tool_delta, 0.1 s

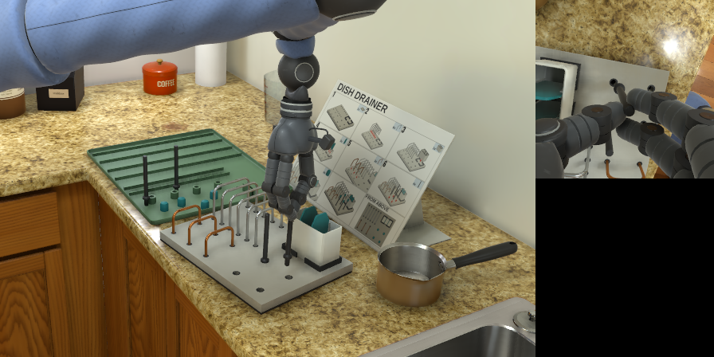R 71 659 1272, -1 98 -17, -67 -14 -73, 0, tips 0 -10 176, 15 11 179, -15 3 175. Base. Camera 839, 2 43 90, 100 -4 0

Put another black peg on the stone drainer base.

R499498515501499500500t500512494i500484493m500496498 B500500500
